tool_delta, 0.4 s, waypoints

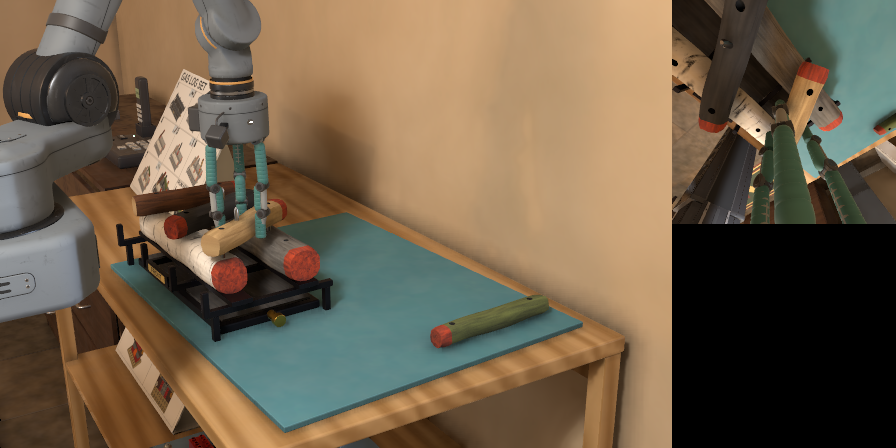R -153 422 1230, 0 100 0, 84 0 55, 51. Base. Camera 562, -1 32 95, 100 2 0

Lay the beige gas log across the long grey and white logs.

R500500509500500500491 B500500500
